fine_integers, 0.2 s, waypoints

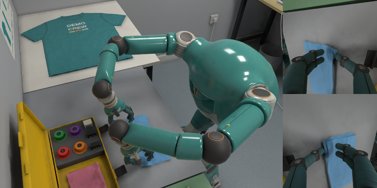R 505 -88 812, -33 5 -94, -93 15 34, 29, tips 0 -24 146, 12 22 146, -12 22 147. L 530 120 814, -34 5 -94, 93 -14 -34, 28, tips 0 23 145, 12 -22 146, -12 -22 146. Base. Camera 789 584 1689, -35 -63 -70, -88 48 0
50541,-8845,81235,18788,-22024,-3821,2852,0,-2355,14552,1151,2202,14650,-1151,2211,14676,53005,11997,81359,-21661,-18707,3296,2825,0,2319,14507,1151,-2248,14645,-1151,-2183,14630,0,0,0

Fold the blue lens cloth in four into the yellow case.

50344,-8840,81726,18924,-22186,-3528,2870,0,-2350,14558,1152,2189,14656,-1152,2257,14629,52849,12093,81853,-21775,-18812,3103,2846,0,2323,14504,1152,-2237,14650,-1152,-2206,14605,11,11,0
